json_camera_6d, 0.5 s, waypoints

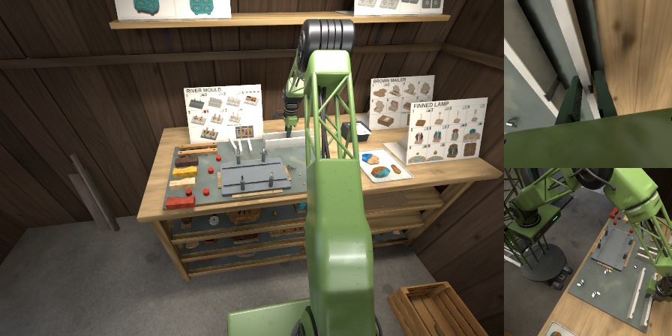R 199 -179 1168, 1 74 67, -15 -66 73, 22. Base. Camera 1534, 0 -74 -67
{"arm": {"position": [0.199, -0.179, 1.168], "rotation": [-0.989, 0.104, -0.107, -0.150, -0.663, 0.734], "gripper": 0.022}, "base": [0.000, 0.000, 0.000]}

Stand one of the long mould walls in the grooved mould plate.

{"arm": {"position": [0.199, -0.179, 1.167], "rotation": [-0.989, 0.102, -0.109, -0.149, -0.663, 0.734], "gripper": 0.000}, "base": [0.000, 0.000, 0.000]}
